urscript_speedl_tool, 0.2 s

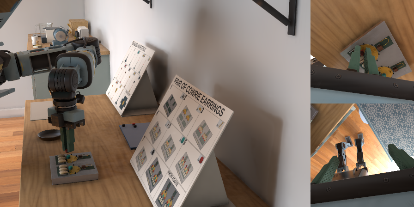R -459 278 1005, 0 100 0, -25 0 -97, 110. L -275 479 1303, 0 100 0, 81 0 -58, 11. Base. Camera 530, 0 26 97, 100 2 0

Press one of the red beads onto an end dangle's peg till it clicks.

speedl(in_tool([0.000, 0.000, 0.000, 0.00, 0.00, 0.00]), a=5) # right
rq_move(0) # right
speedl(in_tool([0.003, 0.001, 0.020, 0.00, 0.00, 0.00]), a=5) # left
rq_move(255) # left
set_base([0.000, 0.000, 0.00])
